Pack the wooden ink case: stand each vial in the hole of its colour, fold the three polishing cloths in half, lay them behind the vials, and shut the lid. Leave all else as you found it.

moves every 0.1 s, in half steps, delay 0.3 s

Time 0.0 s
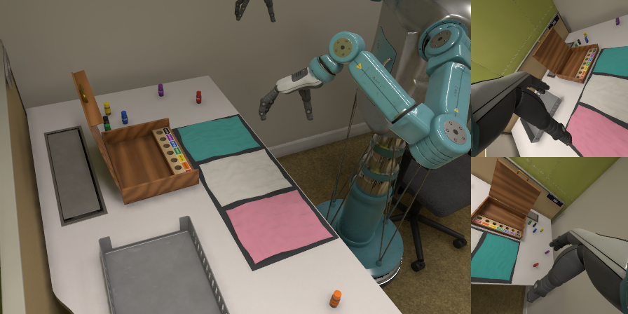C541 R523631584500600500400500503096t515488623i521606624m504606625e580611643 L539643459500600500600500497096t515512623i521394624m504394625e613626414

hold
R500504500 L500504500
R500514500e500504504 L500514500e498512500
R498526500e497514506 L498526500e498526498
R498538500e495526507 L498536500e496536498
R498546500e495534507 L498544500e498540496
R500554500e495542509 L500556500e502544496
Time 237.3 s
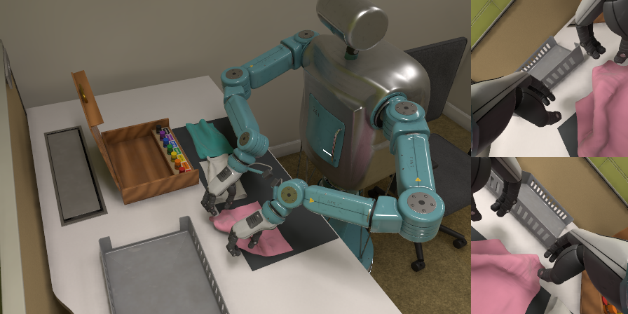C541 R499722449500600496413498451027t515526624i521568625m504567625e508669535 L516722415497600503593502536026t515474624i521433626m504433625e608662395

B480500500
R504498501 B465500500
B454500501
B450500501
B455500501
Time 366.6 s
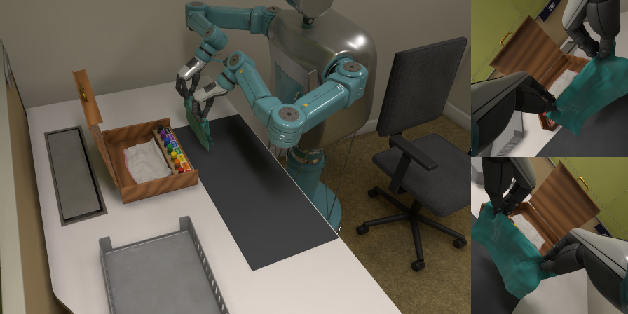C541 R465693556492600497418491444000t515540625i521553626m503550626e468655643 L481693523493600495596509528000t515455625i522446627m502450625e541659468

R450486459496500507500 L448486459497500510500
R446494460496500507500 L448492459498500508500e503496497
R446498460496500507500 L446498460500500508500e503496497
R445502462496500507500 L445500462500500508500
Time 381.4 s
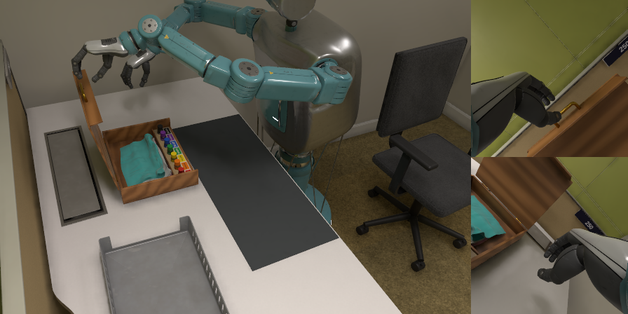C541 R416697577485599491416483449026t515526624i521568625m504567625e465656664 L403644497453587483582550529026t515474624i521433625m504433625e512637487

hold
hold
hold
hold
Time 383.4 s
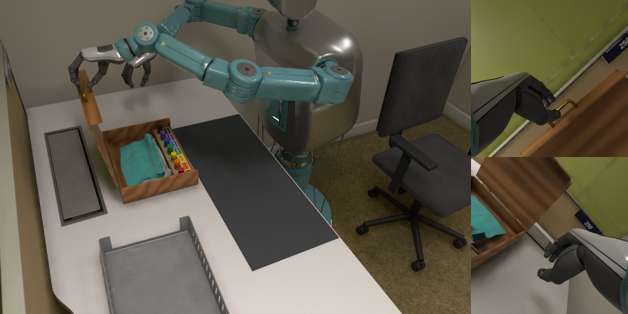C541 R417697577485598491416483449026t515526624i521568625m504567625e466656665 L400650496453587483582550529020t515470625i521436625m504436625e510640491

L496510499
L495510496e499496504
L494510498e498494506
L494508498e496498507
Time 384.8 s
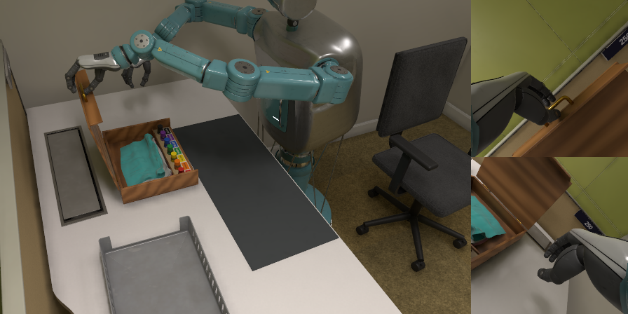C541 R417697577485598491416483449026t515526624i521568625m504567625e466656665 L397654495453587483582550529018t515469624i521436625m504436625e510640493

Lt500498500i500505500m500504500
Lt500501500i500506500m500505500
Li500506500m500505500
Lm500505500
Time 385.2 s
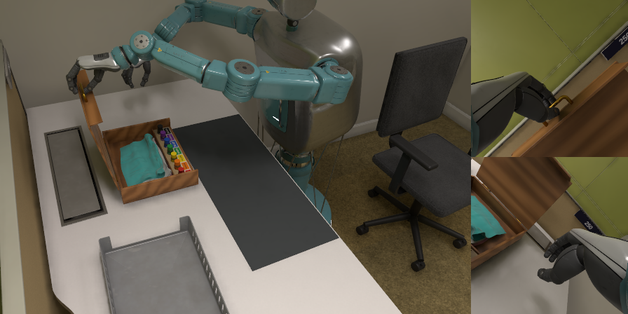C541 R417697577485598491416483449026t515526624i521568625m504567625e466656665 L397654495453587483582550529008t516465625i521442626m504441625e510640493

Lt500497499i500502499m500499500
Lt500493498i500504498m500500499
Lt500489497i499506497m500501499
Lt501488497i499507498m500503499
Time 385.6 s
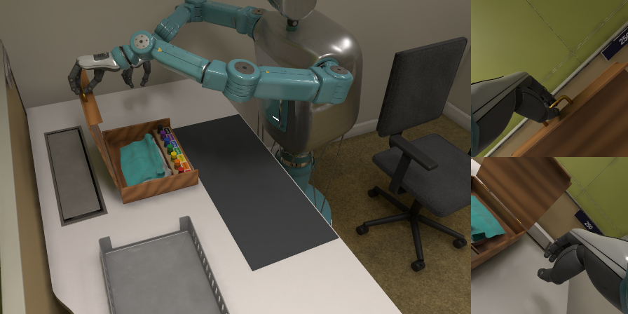C541 R417697577485598491416483449026t515526624i521568625m504567625e466656665 L397654495453587483582550529003t515466625i521448626m504447625e510640493

Lt501490497i499506498
Li500507497
hold
hold
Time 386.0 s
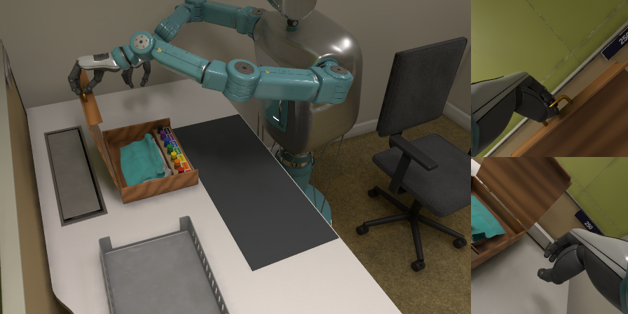C541 R417697577485598491416483449026t515526624i521568625m504567625e466656665 L397655495453587483582550529000t515463624i521449625m504448624e509640493

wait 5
L502496501
L501494503
hold
hold
L511494506
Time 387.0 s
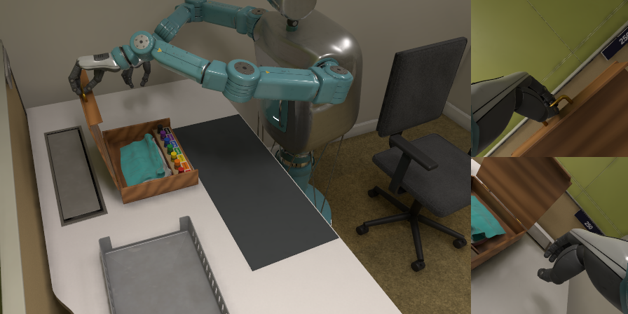C541 R417697577485598491416483449026t515526624i521568625m504567625e466656665 L397655495453587483582550529000t516463624i522450625m504449624e510640493

L520492510499500502500
L524494510
L524494510499500502500
L524492510
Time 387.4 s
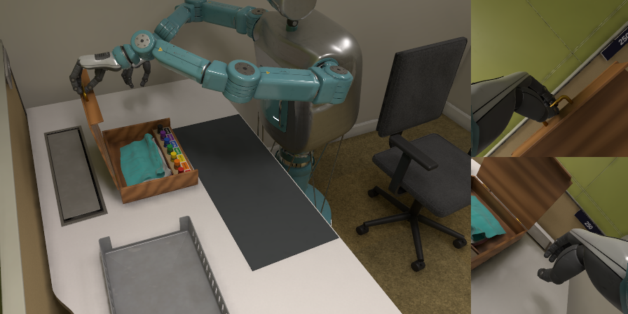C541 R417697577485598491416483449026t515526624i521568625m504567625e466656665 L399654496453587483581550529000t516463624i522450625m504449624e510640492

L526492510499500502500
L526494510
L524496510
L524496510500500500500
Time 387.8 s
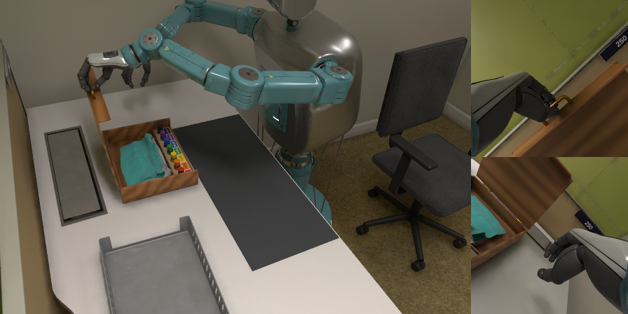C541 R417697577485598491416483449026t515526624i521568625m504567625e466656665 L403653498452586482581552529000t516463624i522450625m504449624e512641485

L524496510499500502500
L524498510e510496482
L524500510e512494483
L522498509499500502500e509496486
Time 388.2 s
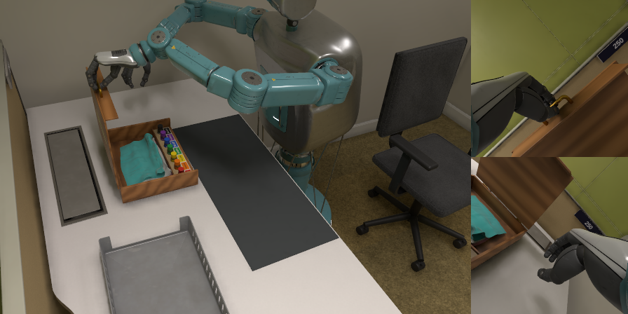C541 R417697577485598491416483449026t515526624i521568625m504567625e466656665 L408653500451585482580553529000t516463624i522450625m504449624e514641481

L520496508
L513498506
Lt501489497i499505498
hold
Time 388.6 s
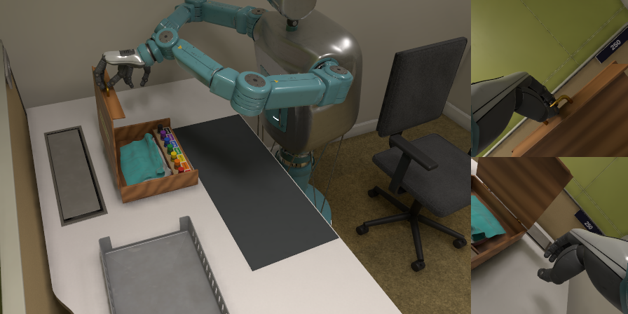C541 R417697577485598491416483449026t515526624i521568625m504567625e466656665 L413653502449584481579554529000t516463624i522450625m504449624e517641477

hold
hold
L515502507
L529508513499500502500
L541510517499500504500
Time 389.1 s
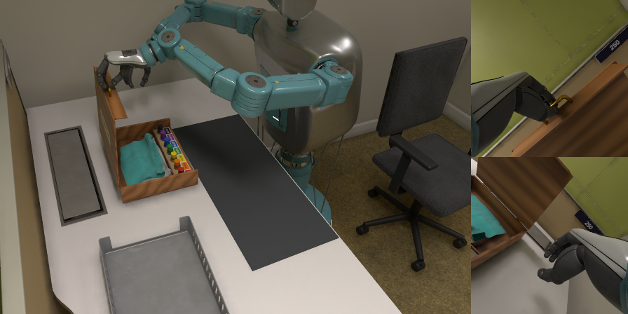C541 R417697577485598491416483449026t515526624i521568625m504567625e466656665 L414654502449584481579554529000t516463624i521449625m504449624e517641477

L547510519499500504500
L548512521499500502500
L548512521499500502500e512502483
L548514521499500504500e512502483
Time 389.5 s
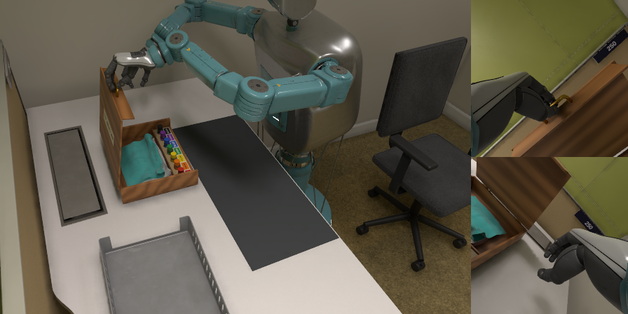C541 R417697577485598491416483449026t515526624i521568625m504567625e466656665 L420656505448583481578556529000t516462624i521449625m504449624e518642474

L548518521e511506485
L546520521499500502500e508510488
L546520521497500501500e507510490
L544524520497500503500e505512491
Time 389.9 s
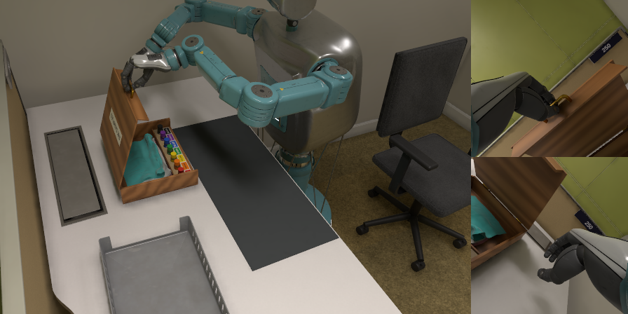C541 R417697577485598491416483449026t515526624i521568625m504567625e466657665 L429659509445581480576558528000t516462624i521449625m504449624e521644469

L544524520499500504500e504512493
L544528520e504516493
L542528519499500502500e501516498
L540530519499500504500e501516498
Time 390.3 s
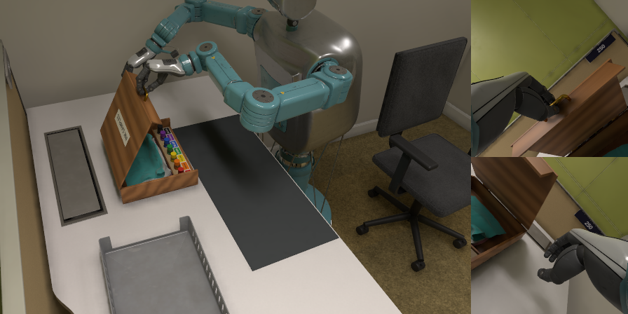C541 R417697577485599491416483449026t515526624i521568625m504567625e466656665 L439664513443580479575561527000t516462624i521449625m504449624e522646467

L538532518499500504500e497518501
L538534518497500503500e497520501
L538536518497500503500e497522503
L534536517e496522505
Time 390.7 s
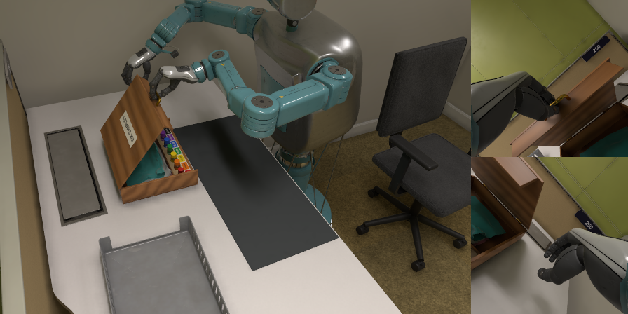C541 R417697577485598491416483449026t515526624i521568625m504567625e466656665 L447671517441578479573563527000t516461624i521449625m504449624e523650466

L534538517499500502500e496524505
L533540515499500504500e496526507
L531542514499500504500e498526508
L529544513499500504500t500492497e497528510
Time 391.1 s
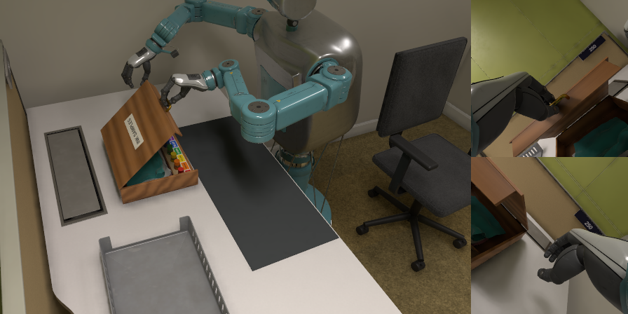C541 R417697577485598491416483449026t515526624i521568625m504567625e466656665 L454679520439576478571565526000t516461624i522449625m504449624e522655467

L527544513e496530511
L526548512497500501500e496532511
L524548512497500503500e496530511
L522550511t500492497i499508497e498532512
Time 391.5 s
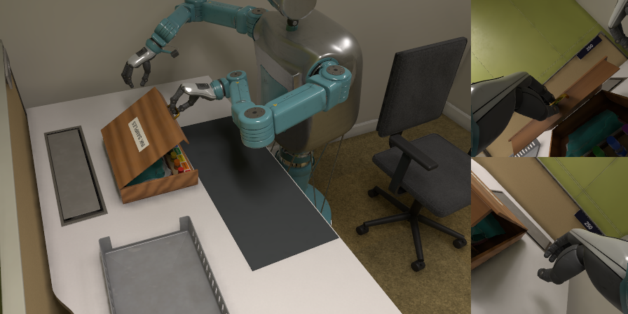C541 R417697577485598491416483449026t515526624i521568625m504567625e466656665 L460688523437574477569567526000t516461624i522448625m504449624e522661468

L520550510499500504500e498532512
L518550510e500532513
L517550507497502501500e503530511
L513544506497502501500e503528511
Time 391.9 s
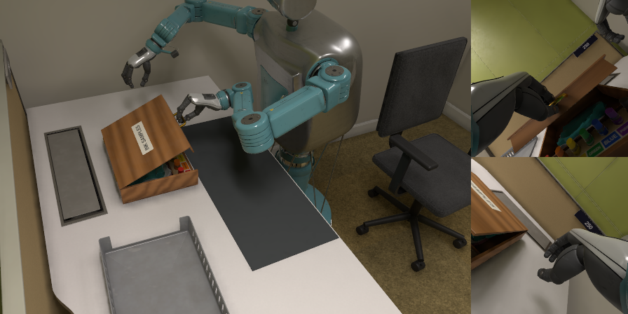C541 R417697577485598491416483449026t515526624i521568625m504567625e466656665 L464698525435572476568569525000t516460624i522449625m504449624e521667471

L509538505497500501500e501524511
L507530504499500502500e501520511
L507524504e500514506
Le501508504
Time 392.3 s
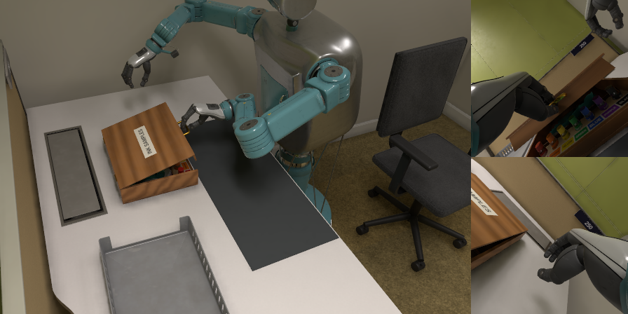C541 R417697577485598491416483449026t515526624i521568625m504567625e466656665 L467709526433570476566571524000t516460624i522449625m504449624e522675473

hold
hold
hold
L502502501
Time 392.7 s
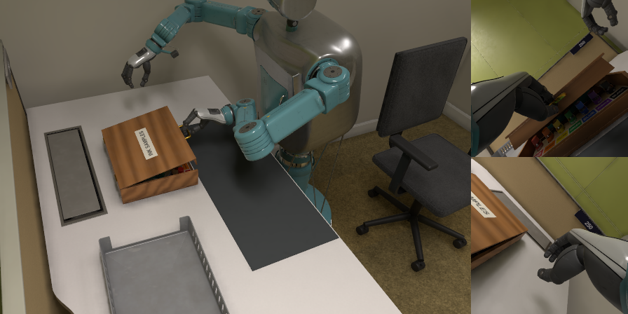C541 R417697577485598491416483449026t515526624i521568625m504567625e466657665 L467712526432570476565572524000t515460624i522449625m504449624e522677474

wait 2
L501504503498500499500
L502508501
L504510501e508520500
L502512501e513526498
L502512501e513524500
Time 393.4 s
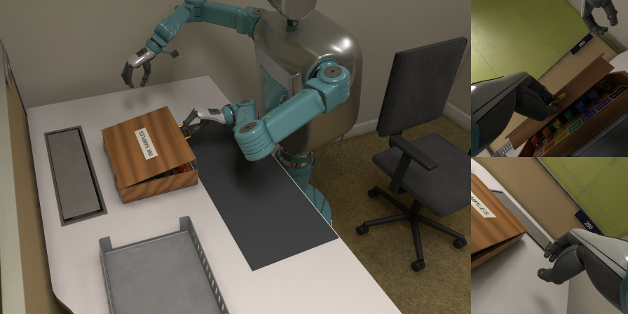C541 R417697577485598491416483449026t515526624i521568625m504567625e466656665 L467712526432569476565572524000t515460623i522449625m504449624e522677474

L502512501498500499500e510520501
L502512501e510520501
L502512501e513520500
L502512501e513520500
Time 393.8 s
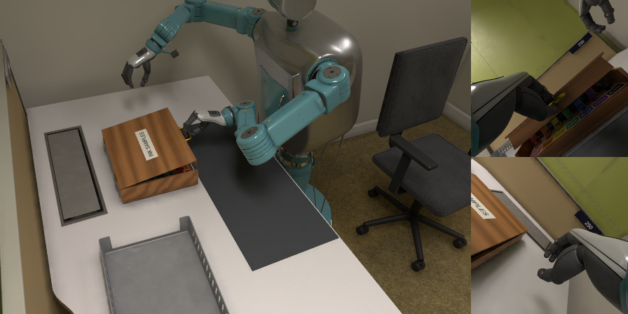C541 R417697577485598491416483449026t515526624i521568625m504567625e466656665 L468714527432569475565572524000t515460623i522449625m504449624e524681474

L502512501e513520500
L502514501e513520500
L502514501e513518500
L502512501e510516501
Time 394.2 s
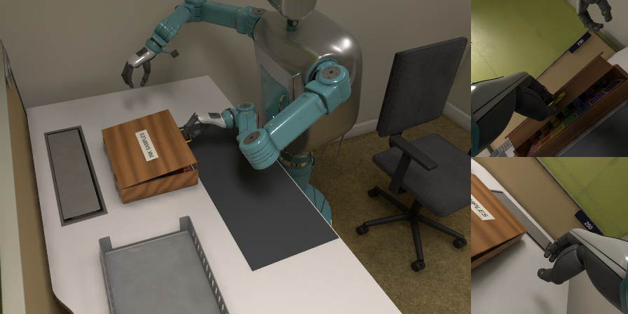C541 R417697577485598491416483449026t515526624i521568625m504567625e466656665 L468716527432569475565572524000t515460623i522449625m504449624e526685474

L502512501e506510502
L502512501
L500512500
L500512500
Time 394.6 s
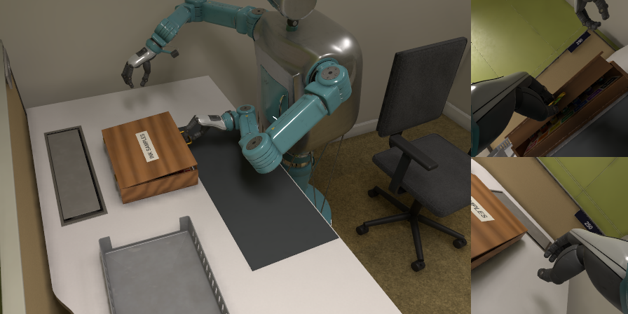C541 R417697577485598491416483449026t515526624i521568625m504567625e466656665 L468719527432569475565572524000t515460623i522449625m504449624e529689474

L500512500
L500512500
L500512500
L500512500
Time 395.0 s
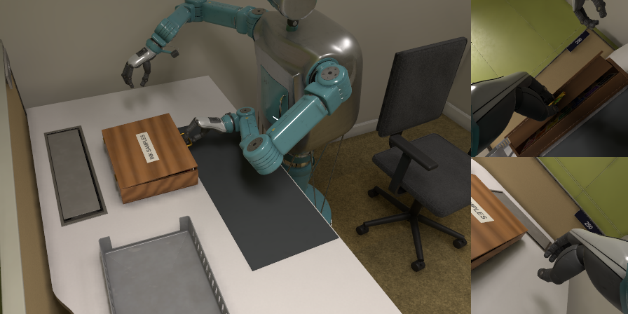C541 R417697577485598491416483449026t515526624i521568625m504567625e466656665 L468721527432569475565572524000t515460623i522449625m504450623e529690474

L500512500
L500512500499500502500
L500512500
L499512497t502492498i499509497
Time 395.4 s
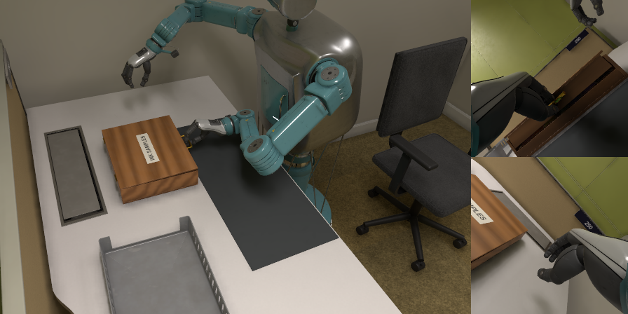C541 R417697577485598491416483449026t515526624i521568625m504567625e466656665 L468724527432569475565572524000t515460623i522449625m504451623e530692475

L500500500
Lt502494498
Lt500493497i498509496
Lm500497501
